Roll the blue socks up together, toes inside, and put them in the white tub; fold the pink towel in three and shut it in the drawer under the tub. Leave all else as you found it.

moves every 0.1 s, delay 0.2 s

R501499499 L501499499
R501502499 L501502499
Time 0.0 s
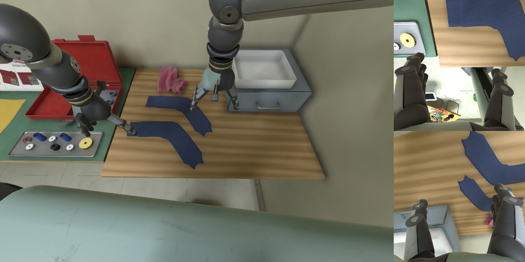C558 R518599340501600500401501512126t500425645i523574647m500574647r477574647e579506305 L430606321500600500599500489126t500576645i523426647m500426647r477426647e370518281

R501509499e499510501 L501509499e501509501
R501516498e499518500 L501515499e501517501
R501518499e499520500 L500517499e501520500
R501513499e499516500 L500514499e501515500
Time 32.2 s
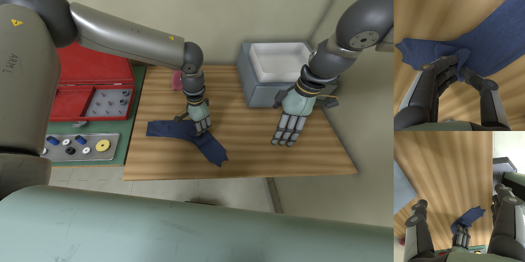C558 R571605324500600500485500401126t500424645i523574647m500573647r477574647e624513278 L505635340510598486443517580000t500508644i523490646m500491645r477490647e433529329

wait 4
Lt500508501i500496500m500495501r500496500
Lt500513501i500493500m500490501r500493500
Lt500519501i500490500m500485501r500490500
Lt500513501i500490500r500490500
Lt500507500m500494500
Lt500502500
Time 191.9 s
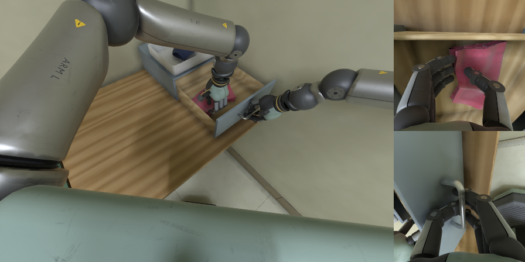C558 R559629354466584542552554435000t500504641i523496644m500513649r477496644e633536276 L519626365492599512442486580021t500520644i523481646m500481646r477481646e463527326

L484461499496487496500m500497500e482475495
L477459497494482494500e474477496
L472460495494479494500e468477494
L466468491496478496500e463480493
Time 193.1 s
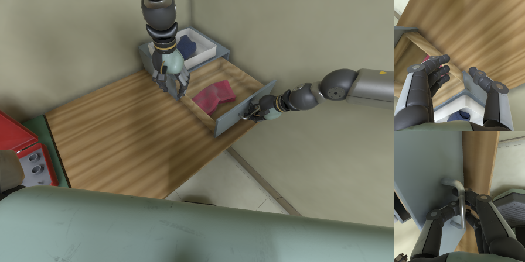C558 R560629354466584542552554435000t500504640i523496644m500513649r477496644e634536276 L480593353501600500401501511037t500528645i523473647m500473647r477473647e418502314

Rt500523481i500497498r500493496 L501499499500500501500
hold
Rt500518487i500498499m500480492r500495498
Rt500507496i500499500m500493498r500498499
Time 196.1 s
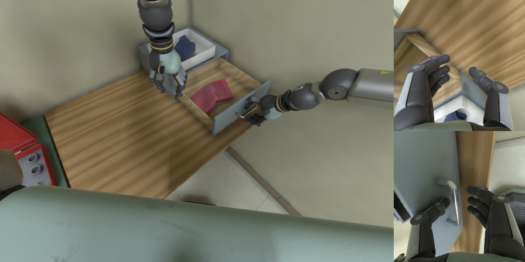C558 R559629354466584542553555435034t500473646i523524646m500524647r477523647e633536277 L479593354500600500401500511037t500528645i523473647m500473647r477473647e418502315

R479499501500497500500t500494501 B506497487
R477499501500496500500 B506496485
R475499501500496500500 B506496483
R473499500500496500500 B507495481
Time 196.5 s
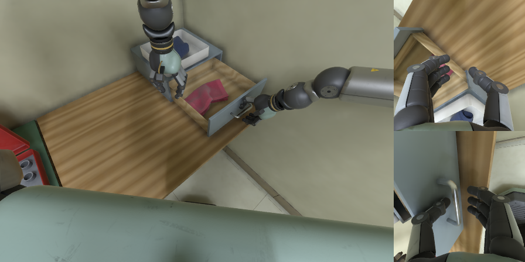C558 R552629355464584541555554437034t500473646i523524646m500524647r477523647e630536281 L479593354500600500401500511037t500528645i523473647m500473647r477473647e419502315

R472499499501495500500t500494500e485498518 B508495480
R470499499501495500500t500495500e483496519 B508495479
R469499498500495500500 B508495478
R469499497500495500500 B509495477
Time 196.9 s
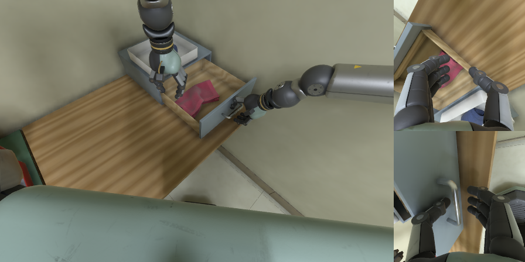C558 R544629355462584539558555440034t500473646i523524646m500524647r477523647e626536286 L479594354500600500401500511037t500528645i523473647m500473647r477473647e418502314

R468499496500495500500 B510494477
R468499496500495500500t500495501 B509494477
R468499496500495500500 B509494477
R469499495500495500500t500495501 B509495477
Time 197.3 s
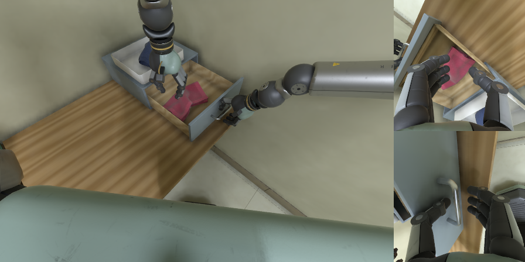C558 R532629354460584536563554444033t500473645i523524646m500524647r477523647e619535294 L479594354500600500401500511037t500528645i523473647m500473647r477473647e418502314

R470499495500495500500 B509495478
R471499495500495500500t500496501e481500514 B508495478
R472499494500496501500e480497513 B508495480
R474499494500496500500e482500512 B507495481
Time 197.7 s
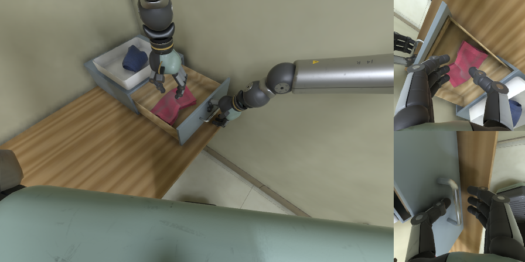C558 R518629351457584533567554449033t500474645i523524646m500524647r477523647e611535300 L479594354500600500401500511037t500528645i523473647m500473647r477473647e419502315

R476499494500496500500e485501510 B507495483
R479499494501496500500 B506496485
R481499495501497500500 B505497486
R483499495500497500500t500496501 B505498488
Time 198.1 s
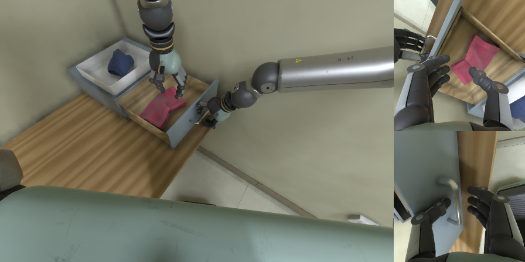C558 R509629349455584530569554452033t500474645i523524646m500524647r477523647e605535304 L479594354500600500401500511037t500528645i523473647m500473647r477473647e418502314

R486499496 B504498490
R489499497500498500500 B503498493
R492499498 B502499495
R495499498t500496501
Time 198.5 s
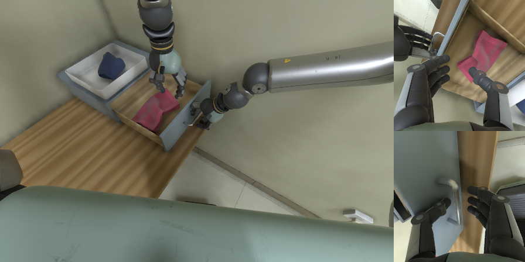C558 R503629348454584529571554455032t500474645i523524646m500524647r477523647e600535307 L479594354500600500401500511037t500528645i523473647m500473647r477473647e418502314

hold
hold
hold
R500499499 L498500502500498500500
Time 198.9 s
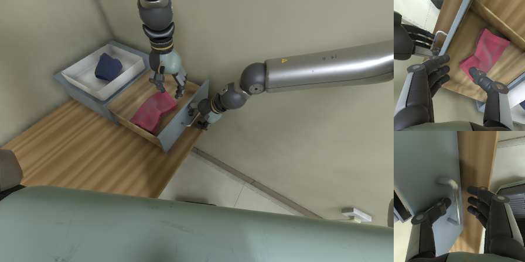C558 R502629347454584529571554456032t500475645i523524646m500524647r477523647e599535307 L479594354500600500401500511037t500528645i523473647m500473647r477473647e418502314

L491506517500489500500t500504500i500497500m500497500r500497500
L484512532500478500500t500507500i500493500m500493500r500493500
L480516539500473500500t500508500i500492500m500492500r500492500
L481519539501473501500
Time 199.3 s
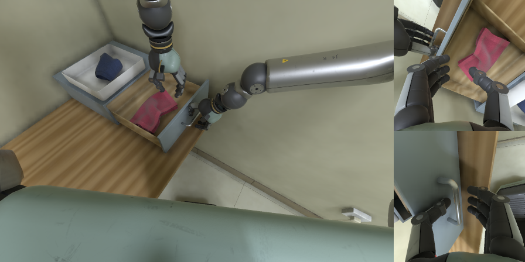C558 R502628347454584529571554456033t500474645i523524646m500524647r477523647e600535307 L478594357500600500400500504038t500529645i523473647m500473647r477473647e418503315

L484525533500475504500m500497500
Rt500497501 L487532527498477506500
L492538521497480508500e537526518
L494540515497482509500
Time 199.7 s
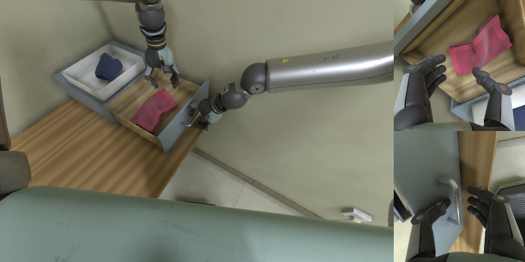C558 R502628347454584528571554456033t500474645i523524646m500524647r477523647e600535307 L469605375497600498408496461053t500536645i523465647m500465646r477465647e425515323

L497534508498489506500
L498529502
Rt500498500 L498526500
L499525499
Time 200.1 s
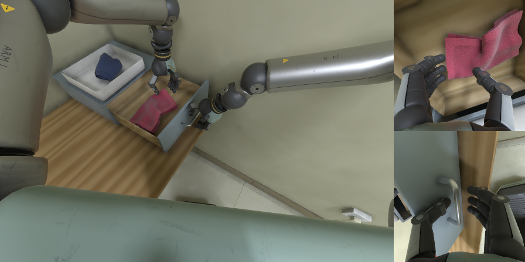C558 R502628347454584528571554456033t500474645i523524646m500524647r477523647e599534307 L467620381488599491419486443053t500536645i523465647m500465646r477465647e436523327

L500524499
L500523498
L500514498
hold
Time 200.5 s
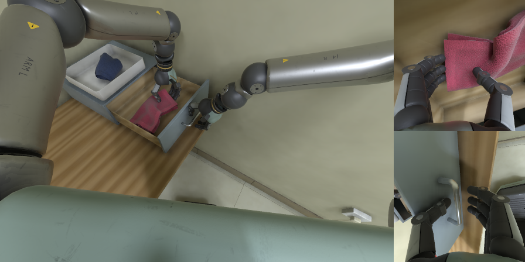C558 R502628347454584528571554456032t500474645i523524646m500524647r477523647e600535307 L467632381488599491419485443053t500536645i523465647m500465646r477465647e437531329

hold
hold
L499503499
hold
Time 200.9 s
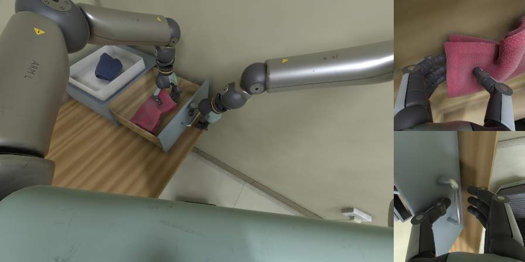C558 R502628347454584529571554456033t500474645i523524646m500524647r477523647e599535307 L467635381489599492419486443053t500537645i523466646m500466646r477466646e436533330

R499500500t500498500 L499503498m500498501
Li500498501r500498501
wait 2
Rt500499501 L498503498499500501500t500496500i500503500m500503500r500503500
L498503497498500502500t500493500i500507500m500507500r500507500
L497503497498500504500t500490500i500510500m500510500r500510500
L496503496498500504500t500488500i500512500m500512500r500512500
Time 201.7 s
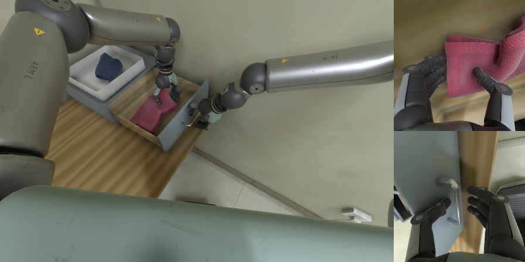C558 R502628347454584529571554456033t500474645i523524646m500524647r477523647e599535307 L467635381489599492419486443051t500536645i523466646m500467647r477467647e436533330

L495503495497500503500t500487500i500512500m500512500r500512500
L496502496497500503500t500487499i500511500m500511500r500511500
L497502496498500503500t500492498i500502500m500503500r500503500
L497502496498500503500t500480492i500509497m500510497r500509497
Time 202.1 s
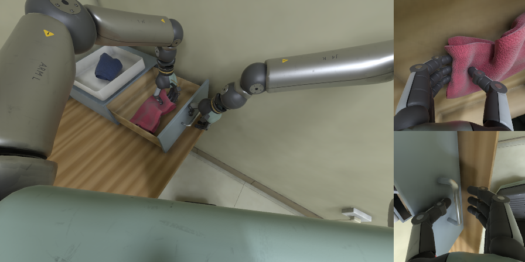C558 R502628347454584529571554456032t500475645i523524646m500524647r477523647e599535307 L466635380484598489420481443025t500523646i523481646m500481646r477481647e441534330

L496501496498500503500t500469484i500515494m500516494r500515494
L496501497498500503500t500469484i500517494m500518494r500517494
L497500497498501502500
Rt500498500 L498500497498501502500t500480489m500516494
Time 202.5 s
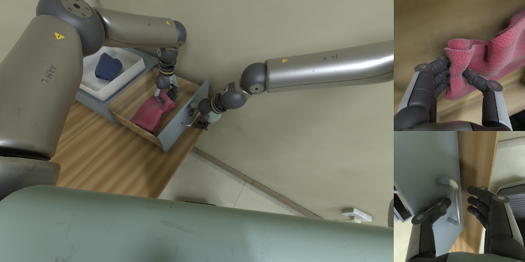C558 R502628347454584528571554456032t500475645i523524646m500524647r477523647e599535307 L464636379480597486421476444006t500509640i523492643m500485645r477491643e444535330

L498500497498500502500t500482491i500506498m500516495
L497500497498500503500t500485493i500505499m500515496r500507498
L497500496498500503500t500486494i500504499m500514496r500506498
L497501496t500488494i500503499m500513496r500505498
